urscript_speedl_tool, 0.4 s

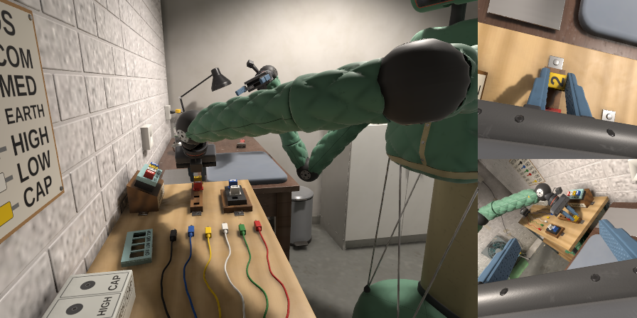R 44 20 1240, -43 23 -87, -79 38 49, 110. L -133 278 875, -7 82 57, 99 0 12, 23. Base. Camera 320, -1 25 97, 100 2 0

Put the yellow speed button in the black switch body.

speedl(in_tool([0.000, 0.000, 0.000, 0.00, 0.00, 0.00]), a=5) # right
rq_move(0) # right
speedl(in_tool([0.037, 0.002, -0.059, 0.00, 0.00, 0.00]), a=5) # left
rq_move(255) # left
set_base([0.000, 0.000, 0.000])
